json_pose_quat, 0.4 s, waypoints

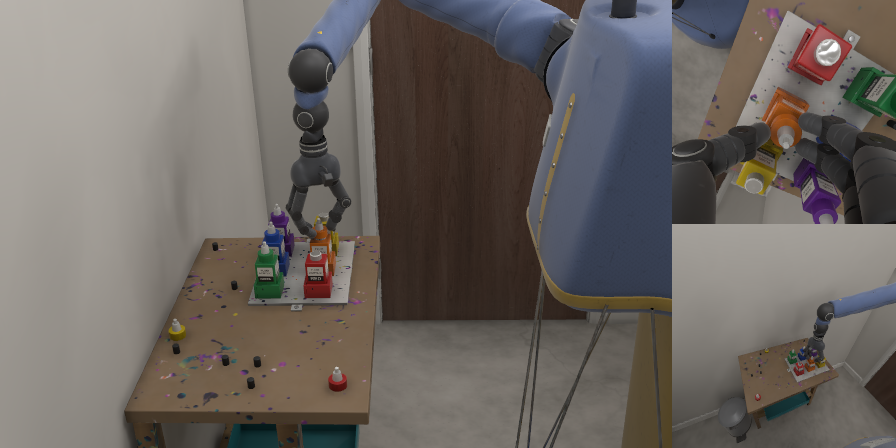R 613 -240 125, 0 0 -100, 92 39 0, 27, tips 0 -26 176, 15 24 177, -15 24 177. Base. Camera 412 1325 946, 9 -88 -46, -100 -7 -6
{"arm": {"position": [0.613, -0.240, 0.125], "rotation": [0.002, -0.551, -0.835, -0.001], "gripper": 0.027, "thumb": [0.000, -0.026, 0.176], "index": [0.015, 0.024, 0.177], "middle": [-0.015, 0.024, 0.177]}, "base": [0.000, 0.000, 0.000]}

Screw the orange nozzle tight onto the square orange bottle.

{"arm": {"position": [0.615, -0.242, 0.125], "rotation": [0.003, -0.333, -0.943, -0.001], "gripper": 0.030, "thumb": [0.000, -0.026, 0.175], "index": [0.015, 0.025, 0.177], "middle": [-0.015, 0.025, 0.177]}}
